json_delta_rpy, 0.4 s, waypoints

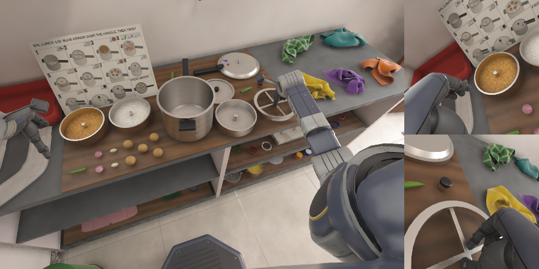R 584 -513 53, 1 -1 -100, 73 -69 1, 4, tips 15 32 124, 16 59 126, 6 44 68, -10 40 60, -21 40 55. L 519 306 232, 0 0 -100, -98 -20 0, 96, tips 15 12 123, 21 -106 124, 4 -106 125, -13 -107 122, -28 -104 102. Base. Head -17 56. Camera 103 -23 691, 54 -17 -83, -30 -95 0

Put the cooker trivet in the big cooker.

{"right": {"position": {"x": -0.1, "y": 0.0, "z": 46.5}, "rotation": {"roll": 0.0, "pitch": 0.3, "yaw": 0.6}, "grip": 0.00, "thumb": {"thumb_x": 2.1, "thumb_y": 16.1, "thumb_z": -5.1}, "index": {"index_x": 2.3, "index_y": -15.2, "index_z": -6.1}, "middle": {"middle_x": 0.1, "middle_y": 0.1, "middle_z": -4.8}, "ring": {"ring_x": -1.0, "ring_y": 1.2, "ring_z": -3.7}, "little": {"little_x": -0.2, "little_y": 1.4, "little_z": -3.4}}, "left": {"position": {"x": -0.7, "y": 1.3, "z": -0.1}, "rotation": {"roll": 0.3, "pitch": -0.5, "yaw": 0.2}}}
